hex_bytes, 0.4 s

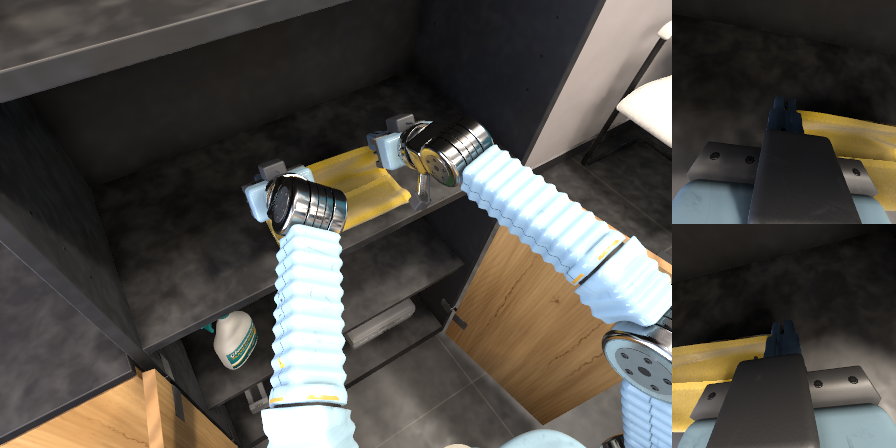R 71 521 576, -39 57 73, 88 0 47, 3. L -120 521 476, -39 57 73, 88 0 47, 3. Camera 1437, 0 80 60, 100 0 0

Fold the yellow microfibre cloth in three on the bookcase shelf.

61380760C8028E1801FFF60F7F260C7FF8EA804FFB
